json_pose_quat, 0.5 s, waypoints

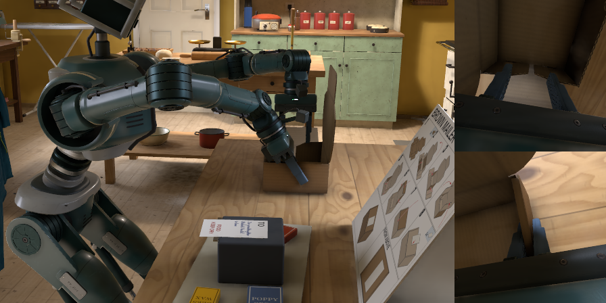R 556 -93 41, 55 6 -83, 9 -100 -1, 10. L 520 128 81, 4 -13 -99, -100 -3 -3, 56. Base. Camera 645 -1493 500, -18 94 -27, 98 19 1
{"right": {"position": [0.556, -0.093, 0.041], "rotation": [0.018, -0.957, -0.042, -0.287], "gripper": 0.010}, "left": {"position": [0.520, 0.128, 0.081], "rotation": [0.035, 0.715, -0.696, 0.058], "gripper": 0.056}, "base": [0.000, 0.000, 0.000]}

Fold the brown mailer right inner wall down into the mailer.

{"right": {"position": [0.559, -0.095, 0.028], "rotation": [0.011, -0.957, -0.039, -0.286], "gripper": 0.008}, "left": {"position": [0.521, 0.128, 0.082], "rotation": [0.037, 0.714, -0.697, 0.054], "gripper": 0.057}, "base": [0.000, 0.000, -0.001]}
